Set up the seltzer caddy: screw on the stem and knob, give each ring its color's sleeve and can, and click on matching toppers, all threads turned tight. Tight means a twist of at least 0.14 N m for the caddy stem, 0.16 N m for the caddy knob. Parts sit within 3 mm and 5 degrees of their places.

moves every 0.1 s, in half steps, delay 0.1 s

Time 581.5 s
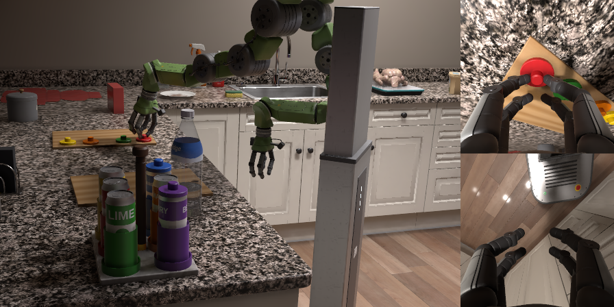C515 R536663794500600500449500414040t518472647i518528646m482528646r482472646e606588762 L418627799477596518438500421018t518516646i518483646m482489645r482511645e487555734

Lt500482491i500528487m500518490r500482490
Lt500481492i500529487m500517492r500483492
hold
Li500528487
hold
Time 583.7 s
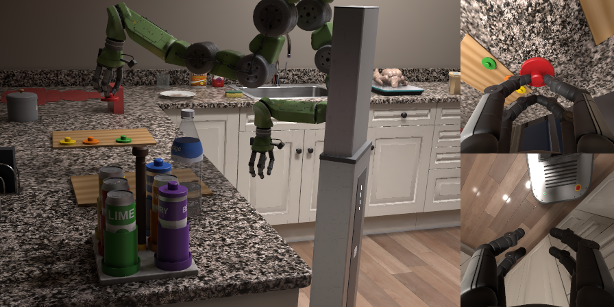C515 R536663794500600500449500414040t518472647i518528646m482528646r482472646e606588762 L398576730478597509464501407016t519515646i518484646m482495643r482505643e481543703

L498460369498480498500
L500460370498480498500
L503462368498478498500t499484494i500523490m500512494r500488494
L502464370498478498500t499490496i500515494m500504498r500496498
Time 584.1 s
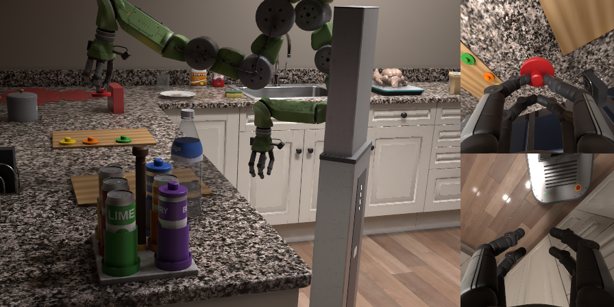C515 R536662794500600500449500414040t518472647i518528646m482528646r482472646e606588762 L397568703478597506477501403016t519515646i518484646m482495643r482505643e481539692

L503466368498480498500t500492497i500512495m500501499r500499499
L503466368498480498500i500512496
L502466370498480500500
L500468370498480502500t500490496i500515494m500505498r500495498
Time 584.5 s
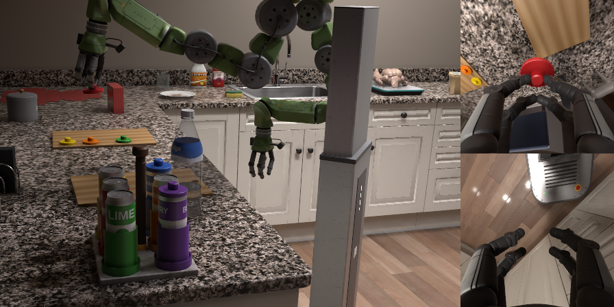C515 R536662794500600500449500414040t518472647i518528646m482528646r482472646e606588762 L397560672479598502494501400017t519516646i518483646m482493643r482507643e479531678

L498468369500480502500t500491497i500514495m500504499r500497499
L498470369500480502500t500490496i500515494m500505498r500495498e479478439
L498472369498480502500t500488495i500518493m500507497r500492497
L500476370497482504500t500486494i501521491m500510495r500490495
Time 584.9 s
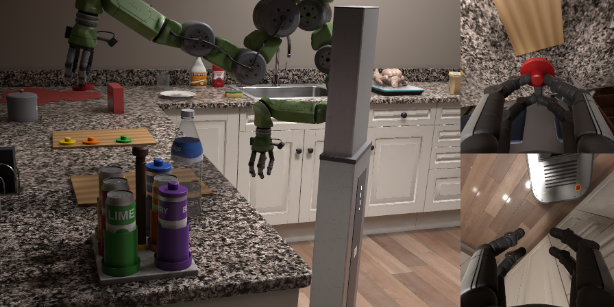C515 R536662794500600500449500414040t518472647i518528646m482528646r482472646e606588762 L396555647479598499507501400017t519516646i518483646m482494643r482507643e476527668

L503478368497482506500t500484493i501523490m500513494r500488494
L505482367497482506500t500482492i501525488m500515492r500486492
L511484370497484506500t500480491i501528487m500517491r500484491
L517490369497484506500t500481491i501527487m500516491
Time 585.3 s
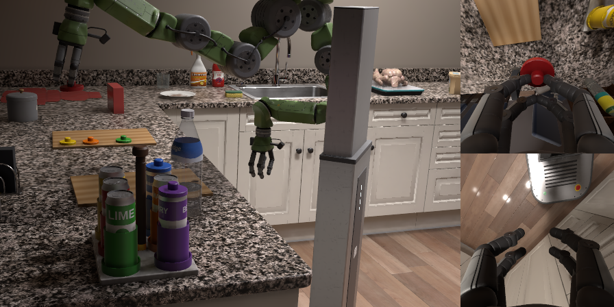C515 R536662794500600500449500414040t518472647i518528646m482528646r482472646e606588762 L396551615477597495521500402016t519516646i518484646m482495643r482505642e473519651

L523494368497484506500i501527487
L531500371497484506500i501526488m500515492r500485492
L538506375497484506500
L550514377497484506500
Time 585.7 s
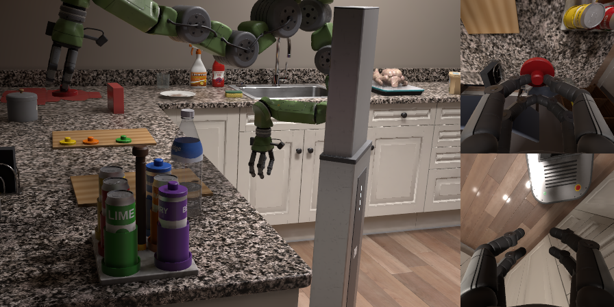C515 R536662794500600500449500414040t518472647i518528646m482528646r482472646e606588762 L400550591476597493531500405016t519516646i518484646m482495642r482505642e474515640

L561520383497484506500
L572530392497484506500
L580540399495484505500
L584552410495486503500
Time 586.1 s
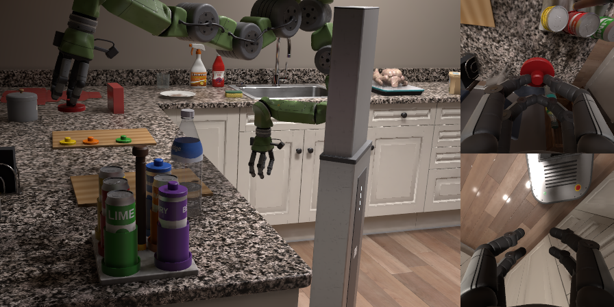C515 R536662794500600500449500414040t518472647i518528646m482528646r482472646e605589762 L412555565474596489542501409016t519515646i518484646m482495642r482505642e480514627

Re500500502 L588562421498488502500t500485493i501523490m500511494r500488494e546554464
L586572435498488502500t500490496i501515494m500504498r500496498e544560474
Re500500502 L579586450498490502500t500492497i501512496m500501500r500499500e544568484
L559584467498494502500i501512496r500498500
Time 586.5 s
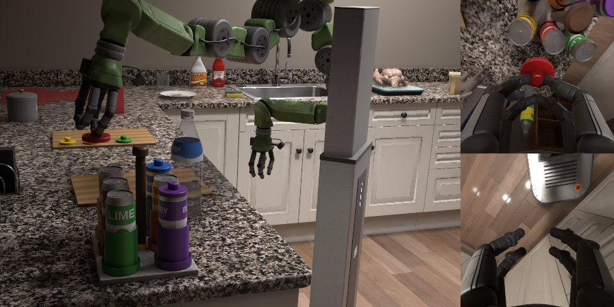C515 R536662794500600500449500414040t518472647i518528646m482528646r482472646e605589762 L430568548473595485550500413016t519516646i518484646m482494643r482506643e489524620

L536570484i501513496m500503499r500497499
L515548497t500490496i501515495m500505498r500495498
Lt500491496i501513495m500503498r500497498
L501502504t500491497i501513495
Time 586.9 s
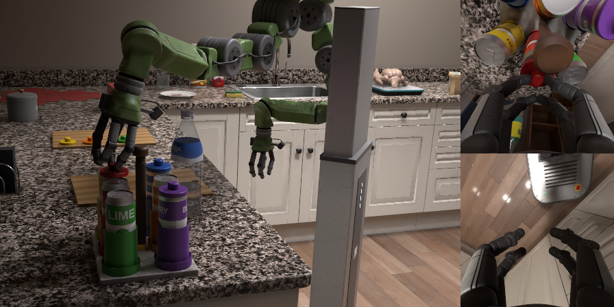C515 R536662794500600500449500414040t518472647i518528646m482528646r482472646e605588762 L438583543473595484552500415017t519516646i518484646m482494643r482506643e494535619

Li501512495m500502499
Li501513495m500503499r500497499
hold
hold
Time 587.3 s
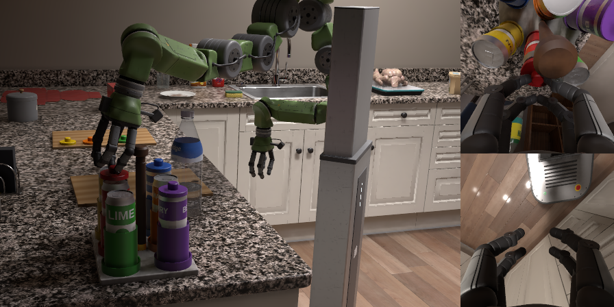C515 R536662794500600500449500414040t518472647i518528646m482528646r482472646e605588762 L438583543473595483552500415017t519517647i518484646m482493643r482507643e494535619

L502496500i501512495
Li501512496
Li501512496
Li501512496
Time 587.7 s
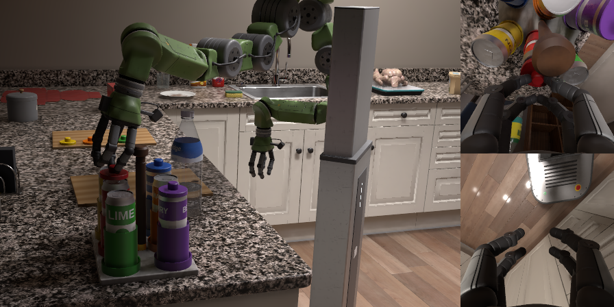C515 R536662794500600500449500414040t518472647i518528646m482528646r482472646e605588762 L438583543473595483552500415017t519517647i518484646m482493643r482507643e494534619

Li501512496
L504500503i501512495m500502499r500498499
L503510507i501512495
L502520509t500492497i501512496
L500522508i501512496
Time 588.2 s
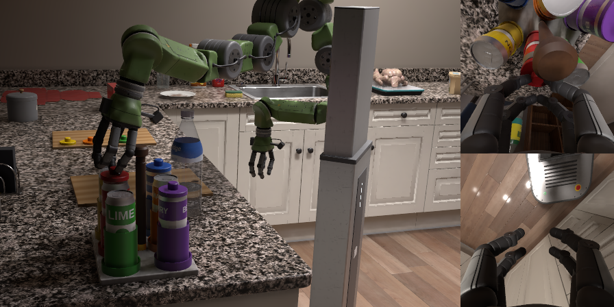C515 R536662794500600500449500414040t518472647i518528646m482528646r482472646e605588762 L438585543473595483552500415017t519516647i518484646m482493643r482507643e494535619

L501518504t500491497i501512496
L502516502i501512496
L504522503t500490496i502514495m500504498r500496498
L502530502t500488495i502516493m500507497r500493497
